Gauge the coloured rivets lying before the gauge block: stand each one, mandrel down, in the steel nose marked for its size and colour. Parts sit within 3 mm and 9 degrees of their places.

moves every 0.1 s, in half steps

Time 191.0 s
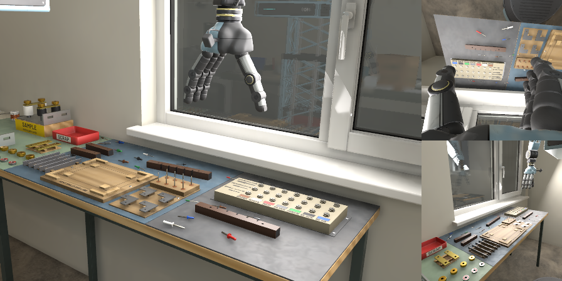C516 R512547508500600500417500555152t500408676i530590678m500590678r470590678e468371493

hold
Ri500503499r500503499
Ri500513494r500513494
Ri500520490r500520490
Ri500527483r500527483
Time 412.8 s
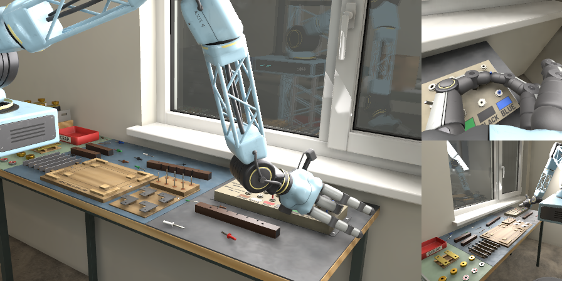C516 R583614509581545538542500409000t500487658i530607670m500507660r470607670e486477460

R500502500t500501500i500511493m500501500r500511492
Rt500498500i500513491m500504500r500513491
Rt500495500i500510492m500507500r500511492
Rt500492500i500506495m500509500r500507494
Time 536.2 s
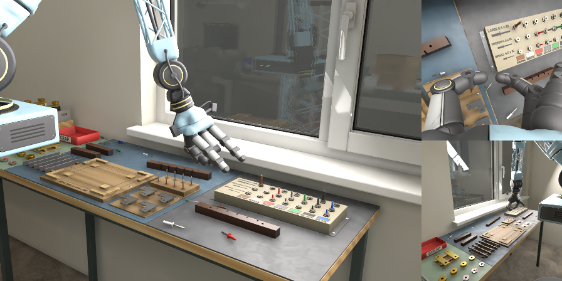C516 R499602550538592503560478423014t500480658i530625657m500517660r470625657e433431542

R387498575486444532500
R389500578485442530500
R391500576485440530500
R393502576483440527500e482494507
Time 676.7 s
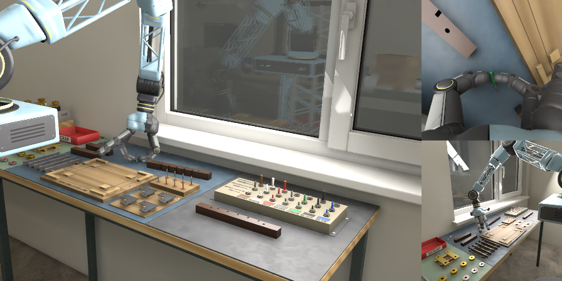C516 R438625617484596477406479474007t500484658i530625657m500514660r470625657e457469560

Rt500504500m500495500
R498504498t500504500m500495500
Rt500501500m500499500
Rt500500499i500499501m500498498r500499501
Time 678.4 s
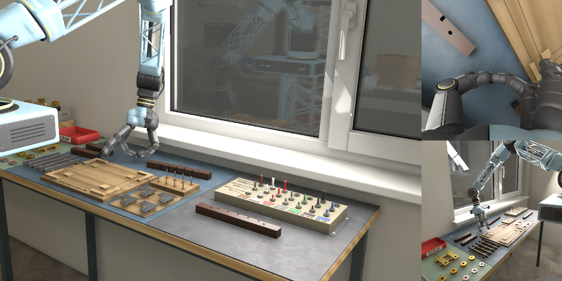C516 R437620617483596477406478474000t500487657i530605671m500509660r470605671e457466558

R499496494500508500500
R499490486502518498500
R505482474503532496500i500501499r500501499
R514478466505544497500m500497498
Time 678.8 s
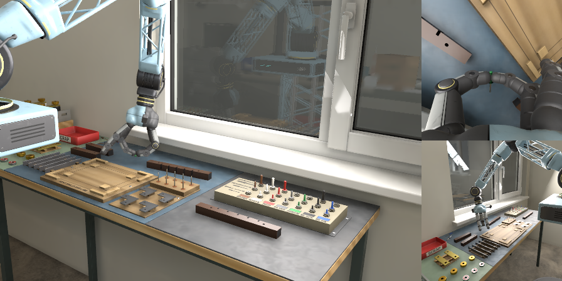C516 R438618614482596481403479489000t500487657i530606671m500509660r470606671e457463556

R525476460504556499500i500498501m500496498r500498501
R535476453504564499500t500503499i500495503m500495498r500494503
R544478449504568499500t500503498i500493504m500495497r500493504
R550480448505568497500t500504498i500493503m500494497r500493504
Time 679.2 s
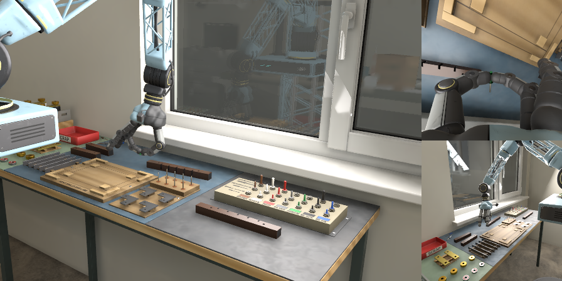C516 R445614605478597494407481532000t500487657i530601674m500508660r470601673e458453544

R554480449505568497500i500495502r500494503
R556482449504568499500t500505498i500496502m500493497
R557484451506568499500m500493496r500497501
R562486450506568499500
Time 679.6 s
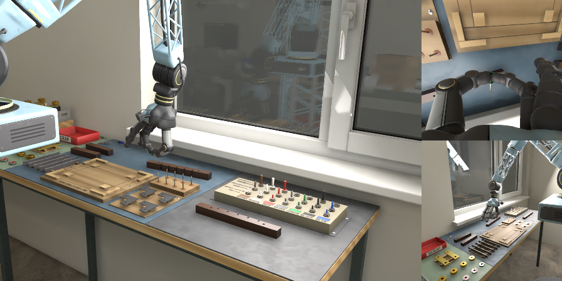C516 R457610595479597508432480571000t500487658i530596676m500509660r470595676e458445531

R562484450504568499500
R562484450504568499500
R564486450506568499500
R564488450508568499500
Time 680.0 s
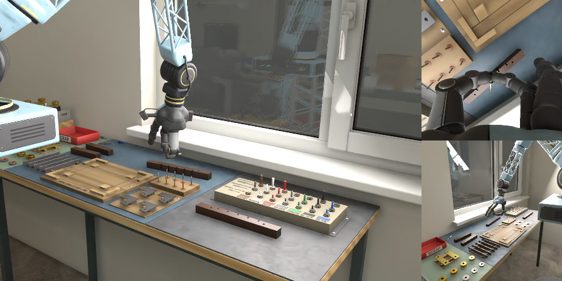C516 R470607586487597520473477593000t500487658i530596676m500509660r470595676e458440520

R566488451508568499500
R568488451508568499500
R567488453508568499500
R570488451508568499500
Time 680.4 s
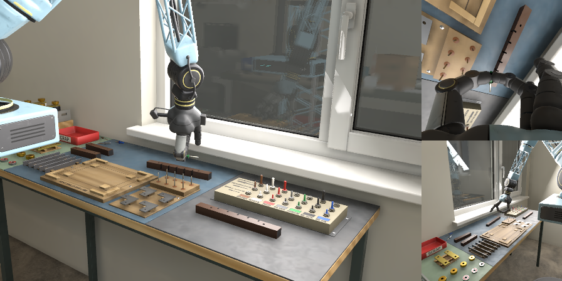C516 R484605576499595530520471594000t500487658i530596676m500509660r470595676e459437510

R570488451511568498500
R572490452513566498500
R574492450513566498500
R576492451513566498500
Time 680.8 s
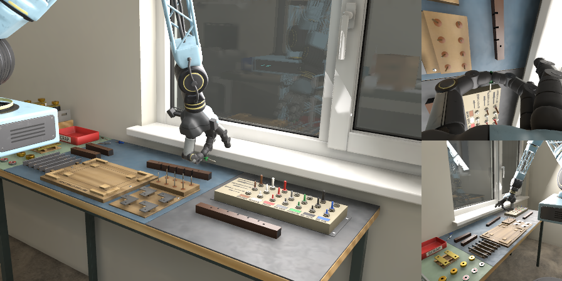C516 R499603566515593534560464572000t500487658i530596676m500509660r470595676e460435500

R576490453515568497500
R576490453517568495500
R577492453517566495500
R579492453519564495500
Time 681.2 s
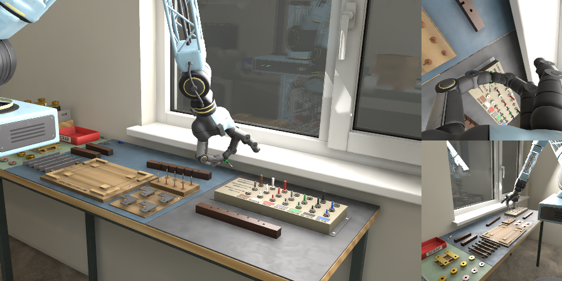C516 R515601556533588534584456532000t500487658i530596676m500509660r470595676e462437490

R581492456521564494500
R581494454522566492500
R583494454522564492500
R583496458524564490500e531540442
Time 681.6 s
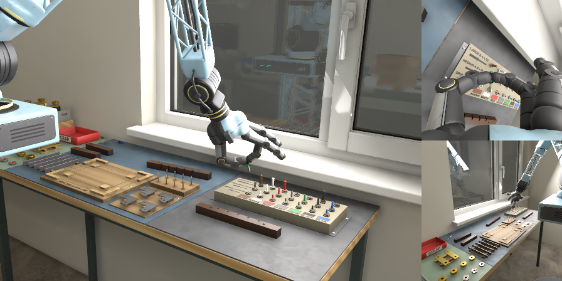C516 R533599547551582527586451485000t500487658i530596676m500509660r470595676e467442480

R587496457526564488500e535550439
R585498456527562487500e536556444
R586496461529560485500e537558450
R586500463529560483500e541566454
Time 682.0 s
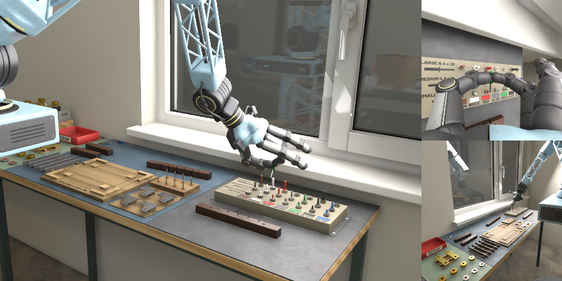C516 R551598538567572517566453441000t500487658i530596676m500509660r470595676e473452469

R588502465532560481500
R587504467532558479500
R567502475526544482500
R534502490512522488500
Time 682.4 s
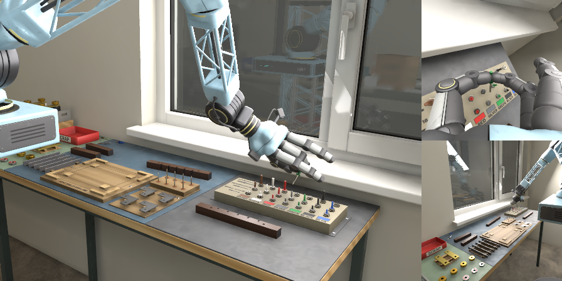C516 R566599531578562504535461415000t500487658i530596676m500509660r470595676e481465462

R508500499503506494500
Rt500504498i500499500m500493497
Rt500502499i500501500m500496498r500501500
R504500501502504498500i500505497r500506497
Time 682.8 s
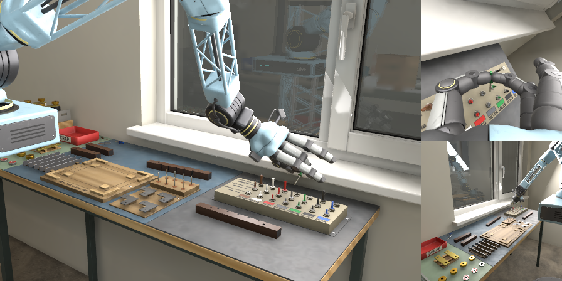C516 R566599531579561503533461414000t500487658i530596676m500508660r470596676e482467462

R530504493514522490500i500508496m500497498r500508496
R559510486526540480500i500508496r500508496e536574492
R567518490531546477500i500506497m500496498r500506497e542592493
R558518496529540477500t500503498i500502499r500502499
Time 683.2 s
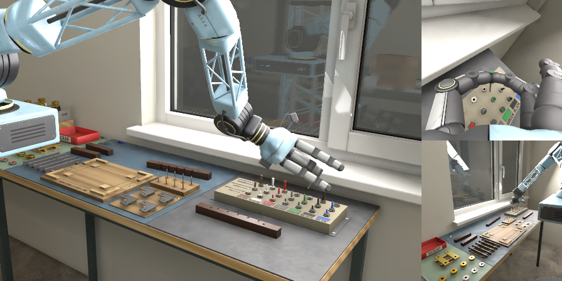C516 R577601529585552492506474404000t500487658i530604672m500508660r470605671e487478461

R538514505522530480500i500498501m500495497r500498501
R523514508515522484500t500504498i500495503m500494497r500495503
R511508508510512492500i500494503m500493496r500494503
Rt500503498i500495502m500495497r500495502
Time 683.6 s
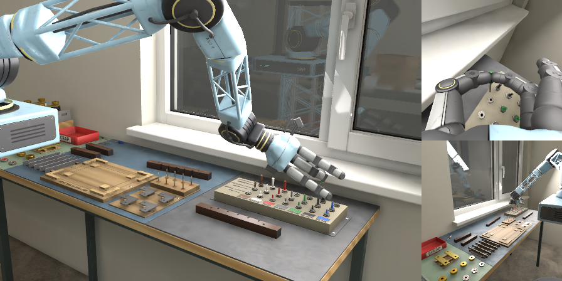C516 R582603530587546485492484402000t500487658i530599674m500508660r470599674e492489464

R500498498500500498500t500502499i500500499m500497498r500500499
Ri500505497r500505497
Ri500507497r500507497
R492504501i500506497r500506497
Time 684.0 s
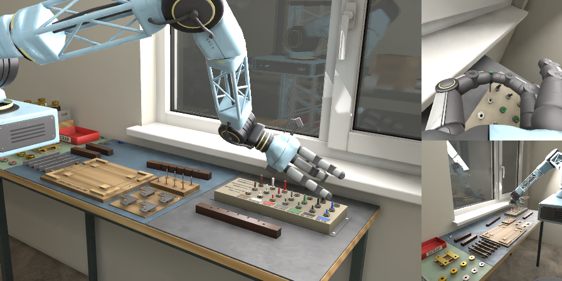C516 R582603530588545485492484402000t500487658i530604672m500509660r470604672e492489464

R476512498500500502500
R472516495499500504500
R485514495
R499510496
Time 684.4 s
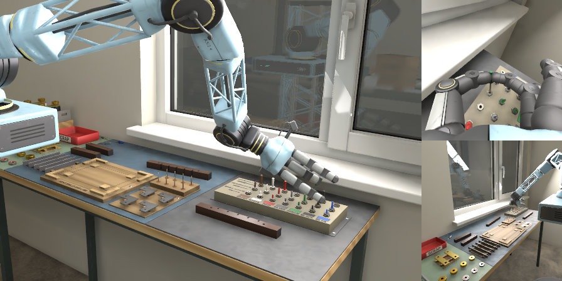C516 R578606529587547485492484402000t500487658i530606670m500509660r470606670e492490463

R502510498
R502508498
R502508498
R500506498
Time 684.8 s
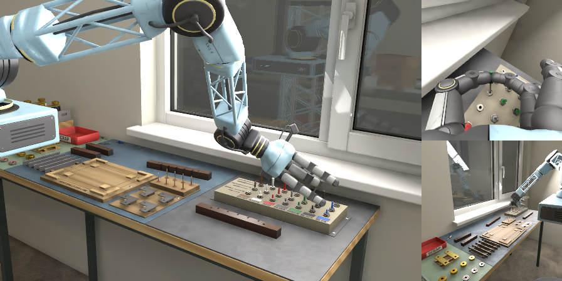C516 R578608528587547485492484402000t500487658i530606670m500509660r470606670e492491463

R496504499i500501499r500501499
R492502501
R486500500
R482496497
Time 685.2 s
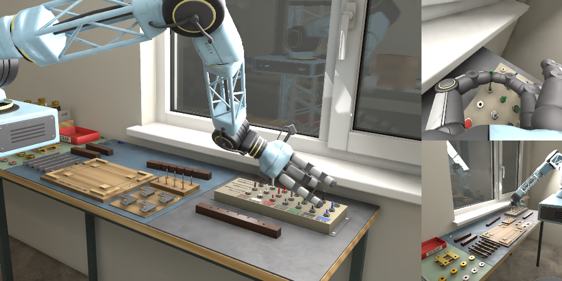C516 R576608528587547485492484402000t500487658i530607670m500509660r470607670e492491463

R481494495
R484496497t500503498i500499501m500496498r500499501
R492498499t500504497i500497502m500495497r500497502
R496500499i500495503m500494497r500495503
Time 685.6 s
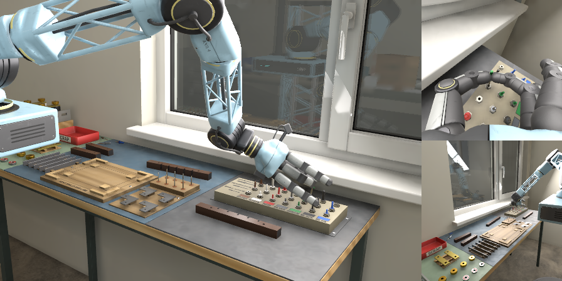C516 R574607528587547485492484402000t500486659i530605671m500509660r470605671e492490463

Rt500505497i500493504r500493504
Rt500506496i500493504m500493496r500493504
R498500500i500494503r500494503
R492500499i500495502r500495502
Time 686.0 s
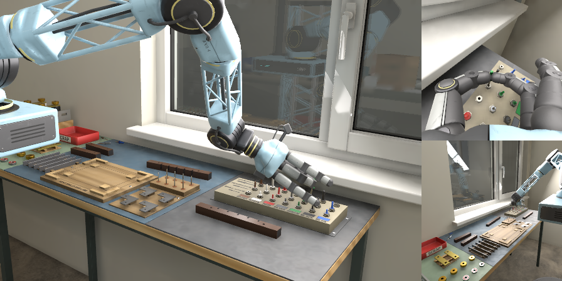C516 R574607528587547485492484402000t500486659i530597675m500509660r470597675e492490463

R486502498
R488510498e502510490
R494518497e505520495
R500522498i500499501m500494497r500499501
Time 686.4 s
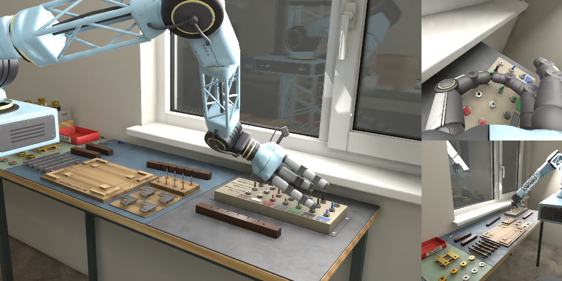C516 R572610527587547485492484402000t500486658i530595676m500509660r470595676e492492462

R500520500m500493496
R500512500
hold
hold
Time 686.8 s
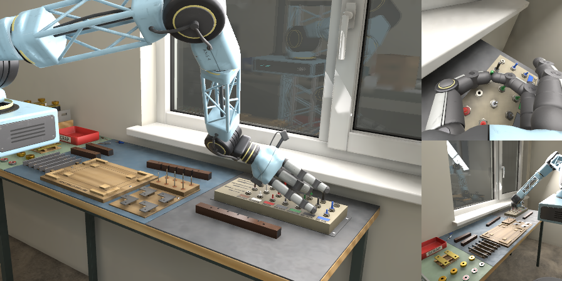C516 R572612528587547485492484402000t500486658i530594677m500509660r470594677e493494462

R500500500t500504497m500494497
R500502500t500501499m500498499
Rt500499500m500501500
hold
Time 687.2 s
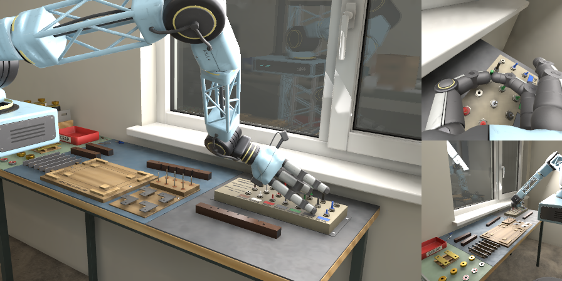C516 R572612527587547485492484402000t500486658i530594677m500509660r470594677e493494462

Rt500499500m500502500
R500498500t500498500m500502500
R498492502t500496500i500509496m500505500r500509496
R495482503t500493500i500517491m500507500r500517491
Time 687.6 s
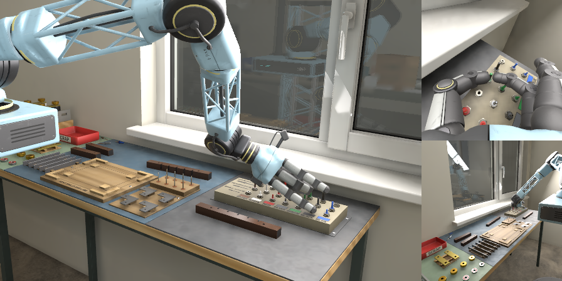C516 R572611528587547485492484402006t500483658i530599674m500513660r470599674e493494462

R495468505t500495500i500522486m500506500r500522486
R495462507t500498500i500519487r500519487
R497472506i500513490r500513490
R498488502i500507494r500507494
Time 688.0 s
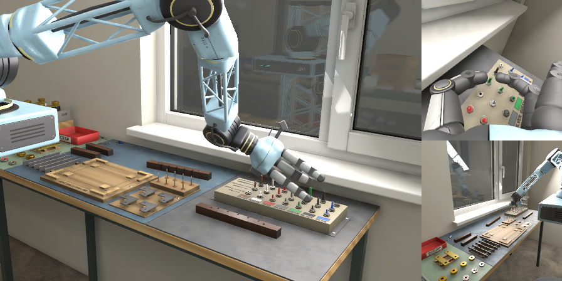C516 R571605529587547485492484402014t500480658i530622660m500517660r470622660e491489463

Ri500503497r500503497
Ri500503497r500503497
Ri500503497r500503497
R487496502499502504500i500503497r500503497
R465492502499504508500i500503497r500503497
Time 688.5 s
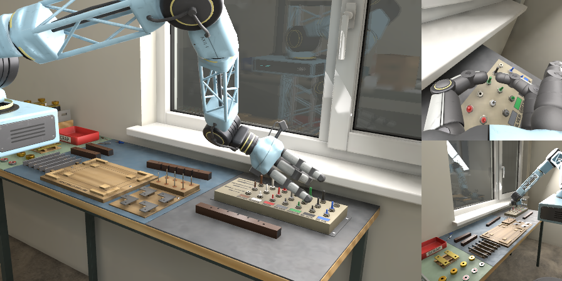C516 R570605529587548485492483402014t500480658i530619662m500517660r470619662e491488463

R439486513496504513500i500503497r500503497e492472511
R417488530493502517500i500506494r500506494e492468521
R402492549490498521500e495468538
R389494565490496521500e497472550
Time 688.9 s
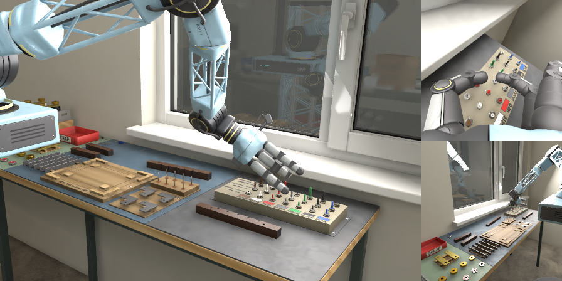C516 R555603534581556482493479403014t500480658i530618663m500518660r470618663e490482466

R383496575490494521500e499478561
R382500579489492518500e502486567
R384500579489492516500e503490574
R384502583489492516500e504496580
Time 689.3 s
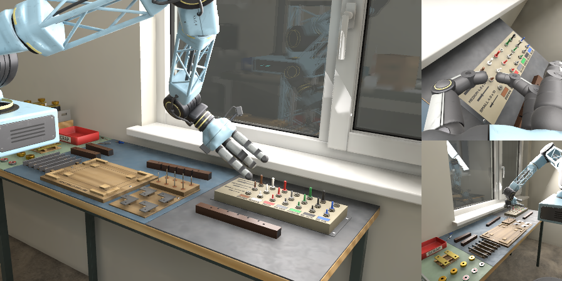C516 R534603547575563482500472404014t500480658i530619662m500518660r470619662e490478479

R384502583489492516500e503502584
R385502585489490514500e500506589
R387504585492490513500e497512595
R387504587492492511500e497516599
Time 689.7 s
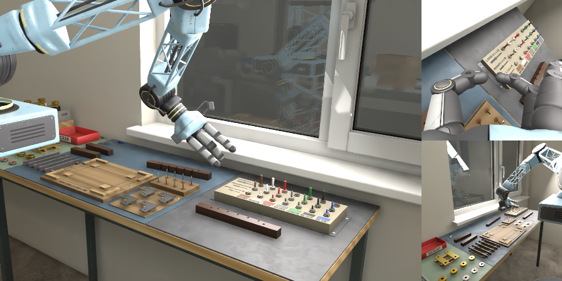C516 R511604563570569482509466406014t500480658i530619662m500518660r470619662e490479497

R387504587492492511500e494522603
R389504588492492511500e490522604
R389504588494494509500e485526605
R391504588495494507500e481530606
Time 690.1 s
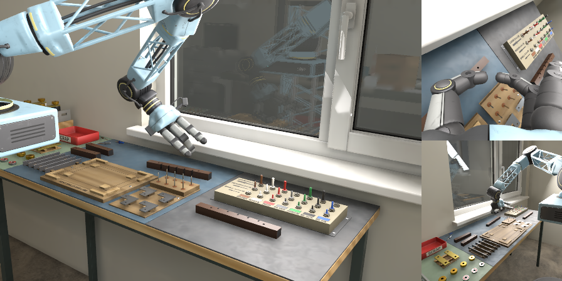C516 R485604583566573482517462409014t500480658i530619662m500518660r470619662e488483518

R391506588497496508500e477534608
R393506589497496508500e471534607
R392506590499498508500e465534605
R392508590499500508500e459536604
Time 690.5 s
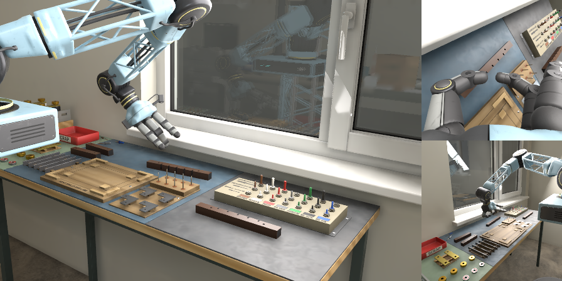C516 R463606601563576482522461411014t500480658i530619662m500518660r470619662e482490539

R392506590503504509500e456538600
R394506591503504509500e453538595
R396508591504506509500e449538590
R396508593504508509500e446542588
